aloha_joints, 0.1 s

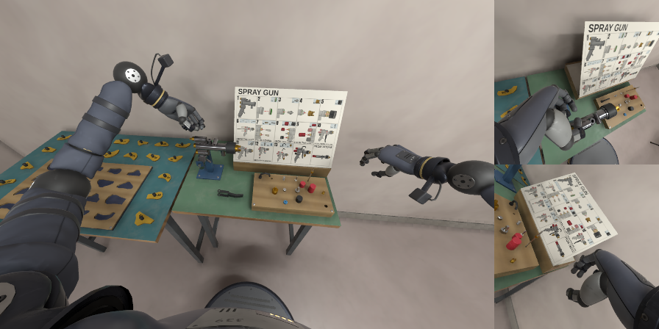R joints 52 85 -62 111 85 -24 -18, 546 -362 972, 41 1 -91, 72 61 33, 30, tips 15 24 125, 24 69 126, 6 69 125, -10 40 66, -22 39 59. L joints 60 45 -33 86 90 -93 47, 556 217 1063, -42 -63 -65, -88 12 45, 5, tips 17 -32 106, 18 -61 108, 6 -43 74, -10 -40 66, -21 -39 60. Torso joints 684. Base. Camera 129 9 1394, 67 8 -74, 12 -99 0
[1.044, 0.792, -0.570, 1.509, 1.576, -1.631, 0.822, 0.05, 0.017, -0.032, 0.106, 0.018, -0.061, 0.108, 0.006, -0.043, 0.074, -0.010, -0.040, 0.066, -0.021, -0.039, 0.060, 0.910, 1.484, -1.081, 1.932, 1.480, -0.416, -0.314, 0.31, 0.015, 0.024, 0.125, 0.024, 0.069, 0.126, 0.006, 0.069, 0.125, -0.010, 0.040, 0.066, -0.022, 0.039, 0.059, 0.684, 0.000, 0.000, 0.000]

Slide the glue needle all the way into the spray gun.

[1.077, 0.734, -0.608, 1.572, 1.480, -1.576, 0.712, 0.06, 0.018, -0.032, 0.106, 0.017, -0.061, 0.108, 0.006, -0.044, 0.075, -0.010, -0.040, 0.066, -0.021, -0.039, 0.060, 0.910, 1.483, -1.081, 1.932, 1.483, -0.415, -0.316, 0.31, 0.015, 0.024, 0.125, 0.023, 0.070, 0.126, 0.006, 0.069, 0.125, -0.010, 0.040, 0.066, -0.021, 0.039, 0.060, 0.684, 0.000, 0.000, 0.000]
